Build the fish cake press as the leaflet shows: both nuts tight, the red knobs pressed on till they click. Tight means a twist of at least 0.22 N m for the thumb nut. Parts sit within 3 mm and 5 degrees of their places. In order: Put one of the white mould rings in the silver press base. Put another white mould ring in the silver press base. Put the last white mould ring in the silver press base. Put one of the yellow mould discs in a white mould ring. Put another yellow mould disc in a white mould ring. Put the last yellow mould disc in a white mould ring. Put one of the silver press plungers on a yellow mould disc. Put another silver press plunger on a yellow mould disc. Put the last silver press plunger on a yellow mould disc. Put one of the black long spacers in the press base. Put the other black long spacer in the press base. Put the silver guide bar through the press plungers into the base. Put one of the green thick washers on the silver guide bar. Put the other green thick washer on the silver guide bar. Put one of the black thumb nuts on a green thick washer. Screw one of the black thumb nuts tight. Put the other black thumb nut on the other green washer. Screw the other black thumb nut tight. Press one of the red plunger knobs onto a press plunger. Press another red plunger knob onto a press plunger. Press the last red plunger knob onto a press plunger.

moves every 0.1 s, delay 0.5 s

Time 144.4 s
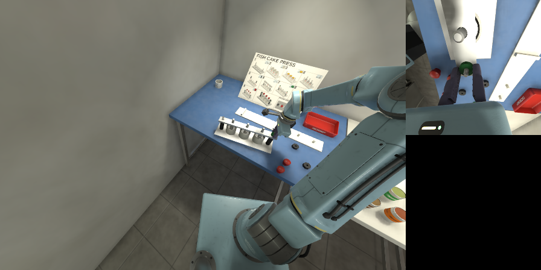C552 R588636357490599502525501597024e591533294

hold
R500499500
R500498501
R501490502
R501478502
R507472497500498500500e496492484
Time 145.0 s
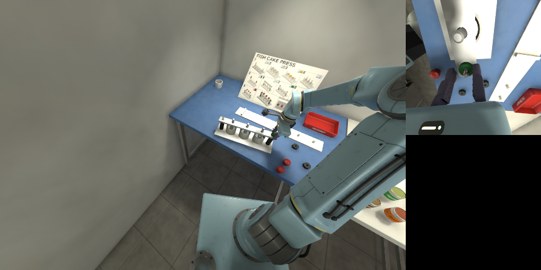C552 R588636357490599502525501597033e591533294

R520475490500495499500
R534488484500492499500
R540505481500490498500
R544517480499490498500
R544520480499490498500
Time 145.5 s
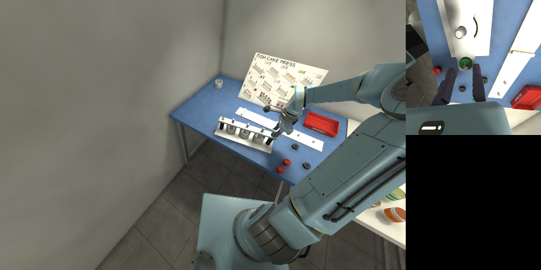C552 R590628357490599502524501597033e589531290

R545520479500489498500e526512491
R545520479501489497500e527513489
R545520479500490497500
R544519479500490497500
R545519480500489497500
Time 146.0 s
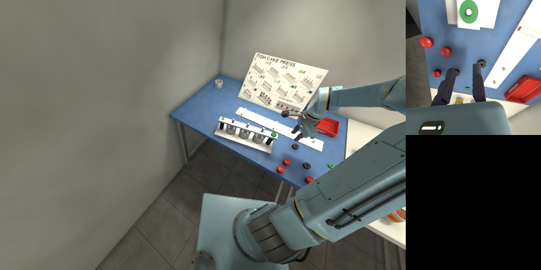C552 R613631347492600499504501600033e597533284

R545519479501489498500
R544519480501490498500e526518487
R544519479500490497500e525520487
R538519482500491498500
R528518487501494498500
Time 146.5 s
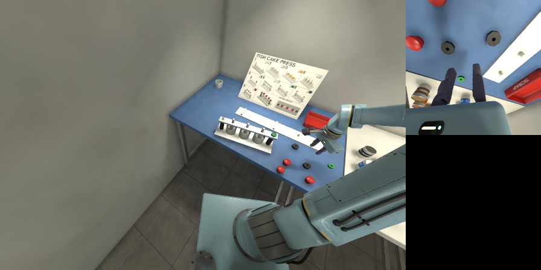C552 R635641337497600499486501599033e611540279

R516513493501497499500
R506506497500498499500
hold
hold
hold
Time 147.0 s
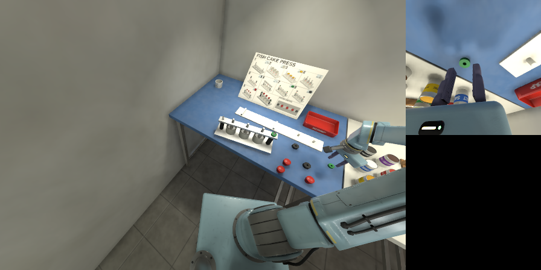C552 R656651327499600500469500595033e623550273

R500507502500501500500
R499514504
R499517503
R499514500
R500508499
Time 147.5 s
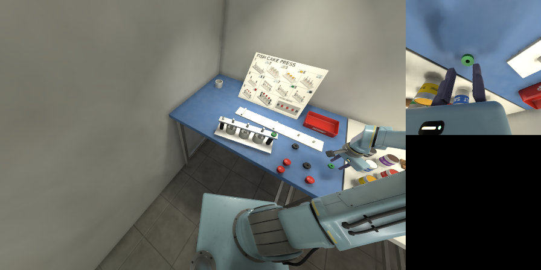C552 R658652326500600500467500594033e624551272

R500503500
hold
hold
R500500500500500500467
hold
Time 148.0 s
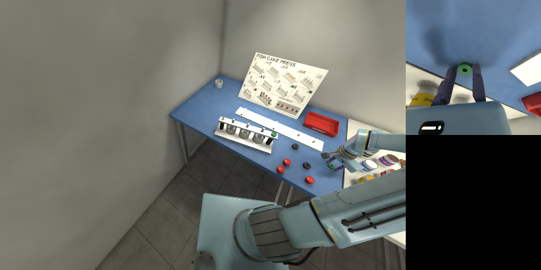C552 R658659327500600500468500595033e626554275

hold
hold
hold
hold
R501485500
R500468500
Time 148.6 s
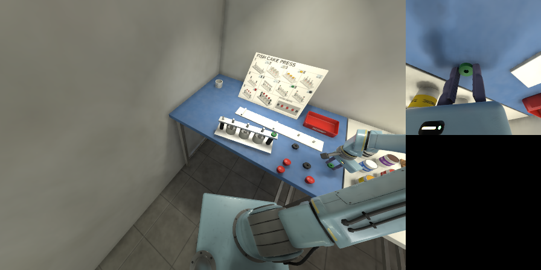C552 R658659327500600500468500595025e626554275

R497455501e484478488
R492451503
R481454508
R468461515
R459475519
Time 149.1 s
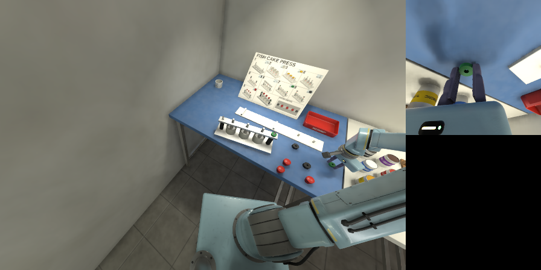C552 R658653327500600500468500595025e624551274

R452486521500500501500
R450493522e480489510
R450495523e482491511
R450495522e481491513
R449495523500499501500e480491514
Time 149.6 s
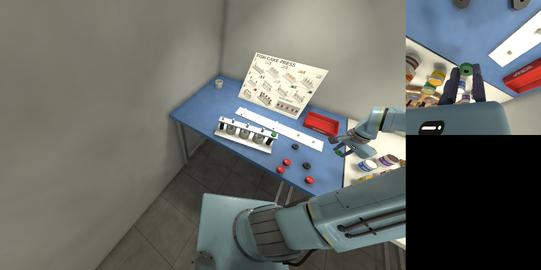C552 R645631333500600500468500595025e610538273

R449495523e481493515
R450495523e482495515
R449495522e483496515
R449496522
R449495523
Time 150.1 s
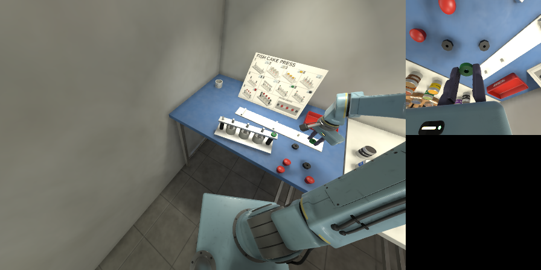C552 R617628345500600500468500595025e599532279

R450495523
R451495522e486502519
R450495522500499501500e487503520
R449496522e486504521
R449495522e484505523
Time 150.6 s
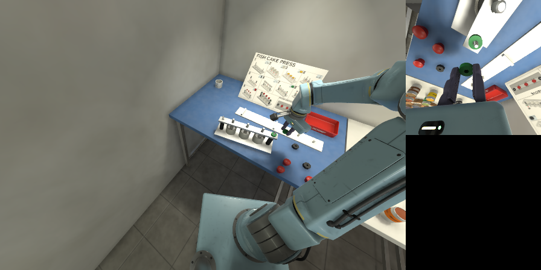C552 R587625358500600500468500595025e589530288

R450495522e483506524
R450496522e483508524
R450496522e481509525
R450496522e480511526
R450499522e479513528
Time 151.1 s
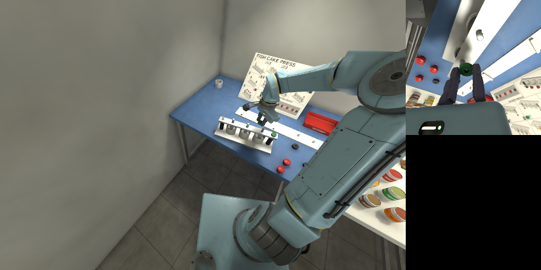C552 R562623368500600500467500594025e580532300

R453504521
R467512515
R481518508
R494513503
hold
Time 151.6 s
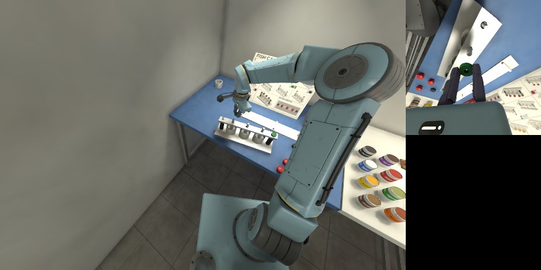C552 R535621380500600500467500594025e569537314

R500500500
hold
hold
hold
R500506499499500500500
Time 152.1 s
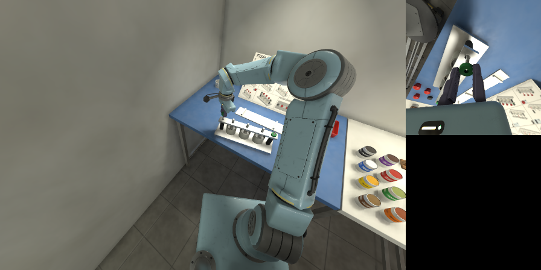C552 R525627384500600500467500594025e564542321

R501511499499500499500
R501512500
R500511499
R500514499
R500517499
R500511499
hold
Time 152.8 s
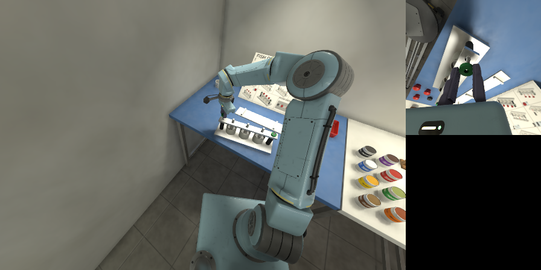C553 R525630384501600499467501594025e564543323

hold
R501500499500500500510
R501500499500500500509
hold
hold
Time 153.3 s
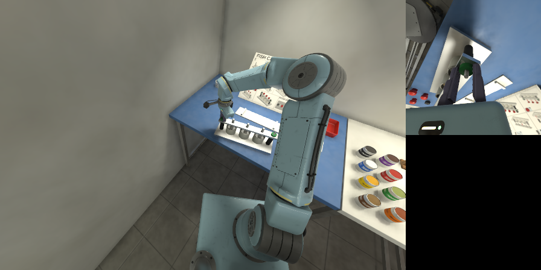C552 R525636384501600500466501594025e564545325

R500500499
R500499500
R500496501
R500483501e502496496
R501469500500499500506
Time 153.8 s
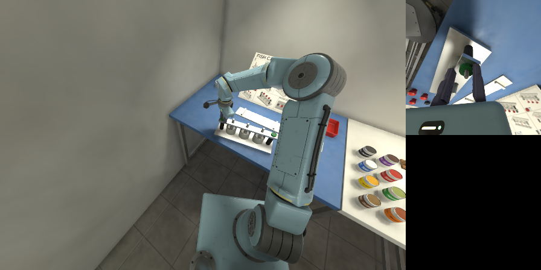C553 R525636384501600500466500594034e564545325

R508459498500496500500
R516458494500492500500
R532475488500484500500
R545496483500477499500e528491477
R552506481500473499500
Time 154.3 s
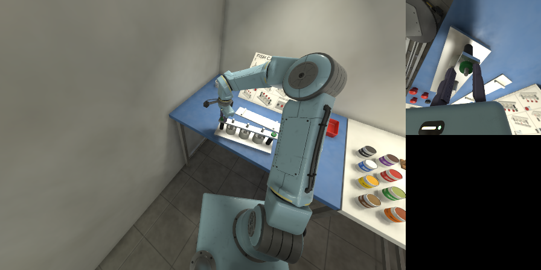C552 R525629384501600500466500594036e564543322

R552508481500473500500
R551508480500473500500
R552508480500473500500
R552508480501473500500e530500477
R551508480501473499500e531502477
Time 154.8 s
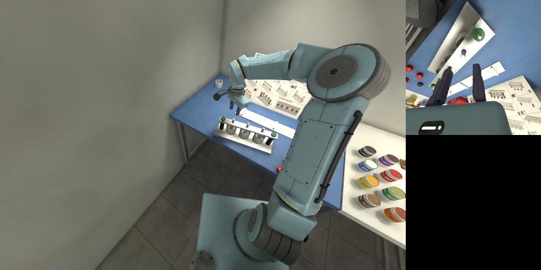C553 R544619378501600500437501578040e575536310

R551508480500473499500
R551508481500473499500
R552508481500473499500
R552508480500473500500
R553508480500473500500e529511476
